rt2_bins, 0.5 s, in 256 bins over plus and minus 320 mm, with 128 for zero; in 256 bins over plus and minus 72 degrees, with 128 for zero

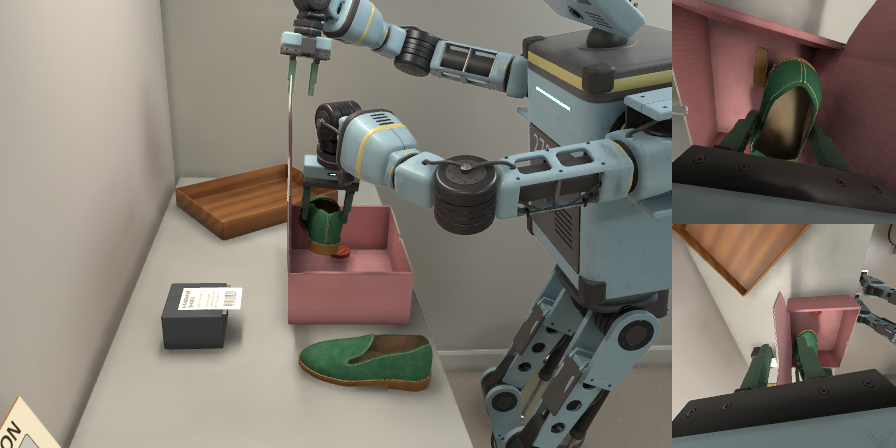R 596 -288 385, 11 25 -96, -98 -12 -14, 36. L 546 3 196, 9 -12 -99, 100 0 10, 71. Base. Camera 606 1121 713, -7 -90 -43, -100 6 4

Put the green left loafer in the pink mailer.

0 136 116 112 143 144 118 171 128 128 128 128 128 128 119 128 128 128
